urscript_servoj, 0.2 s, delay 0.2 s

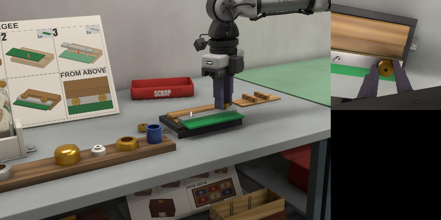R joints 32 89 -93 120 -93 88 53, 613 197 861, 0 0 -100, 58 -82 0, 27. Torso joints 630. Base. Camera -200 514 1128, 93 -20 -31, -22 -97 -5
servoj([0.5574, 1.5452, -1.6266, 2.0894, -1.6227, 1.5366, 0.9183])
rq_move(193)
set_torso([0.630])
set_base([0.000, 0.000, 0.0000])

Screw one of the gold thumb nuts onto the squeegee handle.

servoj([0.5599, 1.5323, -1.6138, 2.0916, -1.6298, 1.5558, 1.8697])
rq_move(218)
set_torso([0.628])
set_base([0.000, 0.000, -0.0001])
